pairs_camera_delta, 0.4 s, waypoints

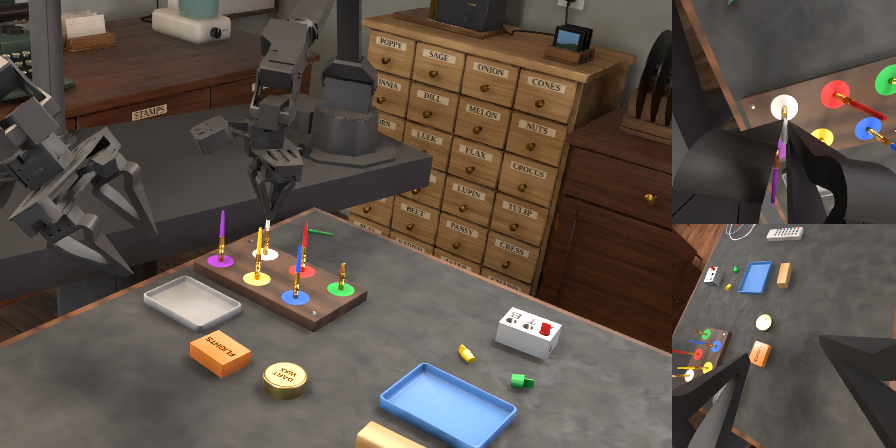R -202 24 837, 56 74 36, -18 53 -83, 66. L -98 -17 1217, -11 90 42, 38 43 -82, 4. Camera 597, 10 -90 -42

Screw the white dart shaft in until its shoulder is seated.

R: position x=+0 y=+0 z=+0 rotation rx=-0.1 ry=+0.0 rz=-0.1 | L: position x=+0 y=+0 z=+0 rotation rx=-5.0 ry=+44.2 rz=+20.7 grip=-4
